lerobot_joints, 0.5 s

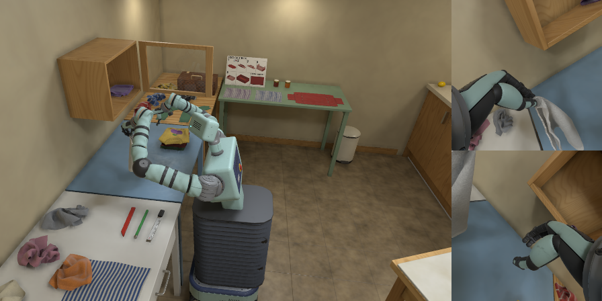R joints 66 81 -5 118 112 -114 79, 516 -303 302, 21 1 -98, 98 8 21, 34, tips 13 16 104, 17 63 105, 4 63 105. L joints 117 33 -50 83 100 -113 116, 576 -66 351, 12 -30 -95, -99 -3 -11, 0, tips 14 -31 106, 18 -44 106, 7 -43 106. Torso joints 149. Base. Camera -49 1387 1227, 6 -84 -54, -99 -10 5
{"right_j1.pos": 66.1, "right_j2.pos": 81.4, "right_j3.pos": -5.4, "right_j4.pos": 118.3, "right_j5.pos": 111.8, "right_j6.pos": -113.8, "right_j7.pos": 78.8, "right_grip.pos": 42, "right_thumb_x.pos": 12.9, "right_thumb_y.pos": 16.1, "right_thumb_z.pos": 104.2, "right_index_x.pos": 17.5, "right_index_y.pos": 62.6, "right_index_z.pos": 104.9, "right_middle_x.pos": 3.9, "right_middle_y.pos": 62.7, "right_middle_z.pos": 105.5, "left_j1.pos": 117.3, "left_j2.pos": 32.8, "left_j3.pos": -50.3, "left_j4.pos": 83.4, "left_j5.pos": 99.8, "left_j6.pos": -112.9, "left_j7.pos": 115.9, "left_grip.pos": 0, "left_thumb_x.pos": 13.5, "left_thumb_y.pos": -31.2, "left_thumb_z.pos": 105.6, "left_index_x.pos": 17.7, "left_index_y.pos": -43.6, "left_index_z.pos": 105.9, "left_middle_x.pos": 7.3, "left_middle_y.pos": -43.4, "left_middle_z.pos": 106.2, "t1.pos": 149.2, "forward.pos": 0.0, "left.pos": 0.0, "turn_left.pos": 0.0}

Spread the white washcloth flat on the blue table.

{"right_j1.pos": 66.1, "right_j2.pos": 81.4, "right_j3.pos": -5.4, "right_j4.pos": 118.3, "right_j5.pos": 111.8, "right_j6.pos": -113.8, "right_j7.pos": 78.9, "right_grip.pos": 42, "right_thumb_x.pos": 12.8, "right_thumb_y.pos": 16.6, "right_thumb_z.pos": 104.4, "right_index_x.pos": 17.5, "right_index_y.pos": 63.3, "right_index_z.pos": 105.3, "right_middle_x.pos": 3.9, "right_middle_y.pos": 63.1, "right_middle_z.pos": 105.5, "left_j1.pos": 121.8, "left_j2.pos": 32.0, "left_j3.pos": -48.0, "left_j4.pos": 74.7, "left_j5.pos": 103.3, "left_j6.pos": -113.7, "left_j7.pos": 111.1, "left_grip.pos": 0, "left_thumb_x.pos": 16.3, "left_thumb_y.pos": -62.6, "left_thumb_z.pos": 90.5, "left_index_x.pos": 15.7, "left_index_y.pos": -22.8, "left_index_z.pos": 96.0, "left_middle_x.pos": 4.1, "left_middle_y.pos": -32.4, "left_middle_z.pos": 100.1, "t1.pos": 149.2, "forward.pos": 0.0, "left.pos": 0.0, "turn_left.pos": 0.0}
